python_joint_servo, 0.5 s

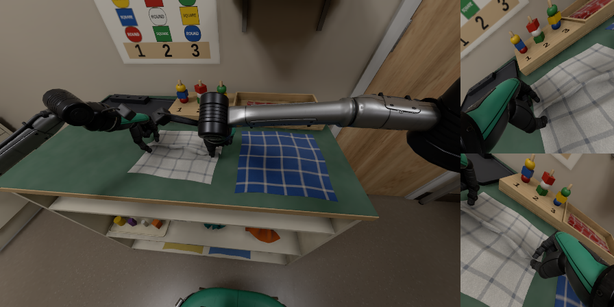R joints 110 14 -97 102 -123 78 -84, 521 100 17, -2 12 -99, 100 0 -2, 0, tips 17 40 123, 18 55 125, 7 45 62, -10 43 56, -22 41 51. L joints 36 67 -14 116 62 -69 29, 550 306 17, 2 -12 -99, -100 8 -3, 22, tips 15 -18 124, 15 -67 125, 6 -43 74, -10 -40 66, -21 -39 60. Torso joints 141. Base. Head 6 31. Camera 204 9 356, 68 8 -73, 9 -100 -3
right.servo_j([1.918, 0.246, -1.687, 1.778, -2.155, 1.358, -1.465])
right.gripper.move(0.000)
right.move_thumb(0.017, 0.040, 0.123)
right.move_index(0.018, 0.055, 0.125)
right.move_middle(0.007, 0.045, 0.062)
right.move_ring(-0.010, 0.043, 0.056)
right.move_little(-0.022, 0.041, 0.051)
left.servo_j([0.635, 1.174, -0.251, 2.018, 1.084, -1.201, 0.501])
left.gripper.move(0.022)
left.move_thumb(0.015, -0.018, 0.124)
left.move_index(0.015, -0.067, 0.125)
left.move_middle(0.006, -0.043, 0.074)
left.move_ring(-0.010, -0.040, 0.066)
left.move_little(-0.021, -0.039, 0.060)
torso.move(0.141)
base.move(0.000, 0.000, 0.000)
head.move(0.099, 0.549)

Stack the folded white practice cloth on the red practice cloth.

right.move_thumb(0.018, 0.060, 0.114)
right.move_index(0.020, 0.033, 0.114)
right.move_middle(0.007, 0.045, 0.063)
right.move_little(-0.021, 0.041, 0.051)
left.servo_j([0.595, 1.203, -0.226, 2.042, 1.101, -1.189, 0.513])
left.gripper.move(0.018)
left.move_thumb(0.014, -0.018, 0.124)
left.move_index(0.016, -0.058, 0.125)
